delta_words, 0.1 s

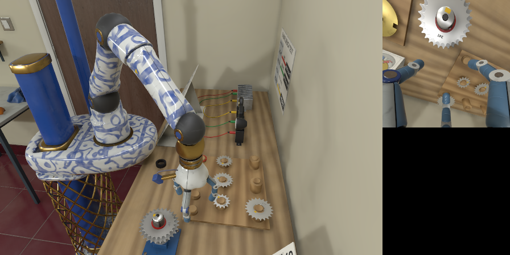R -15 571 482, 0 100 0, 27 0 96, 96, tips 0 -57 146, 48 28 146, -49 28 146. Base. Camera 1553, -2 55 84, 100 3 0

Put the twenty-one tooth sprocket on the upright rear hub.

R right 48 down 11 away 12 ccw 7 open 1t500500500i500500500m500501500 B500500500
